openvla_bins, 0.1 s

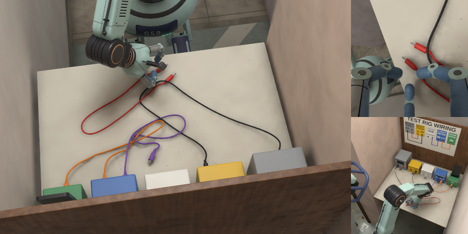R -63 -145 1520, 43 7 90, -65 72 25, 28, tips 0 -22 133, 19 11 133, -19 11 133. Base. Camera 1328, -1 -45 -90

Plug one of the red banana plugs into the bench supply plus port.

131 128 130 128 128 129 51 128 128 128 128 128 128 128 128 128 128 128 128
